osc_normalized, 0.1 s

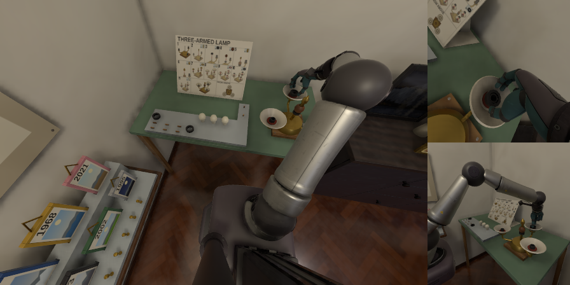R 675 -175 918, 1 0 -100, 93 37 1, 46, tips 15 16 124, 24 77 125, 6 78 125, -10 40 61, -21 39 55. Base. Camera 9 162 1427, 49 7 -87, 14 -99 0

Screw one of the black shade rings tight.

[-0.017, -0.038, 0.008, 0.026, -0.072, 0.000, 0.04, 0.000, 0.000, 0.000, 0.000, 0.000, 0.000, 0.000, 0.000, 0.000, 0.001, 0.000, 0.008, -0.002, 0.000, 0.008, 0.000, 0.000, 0.000]
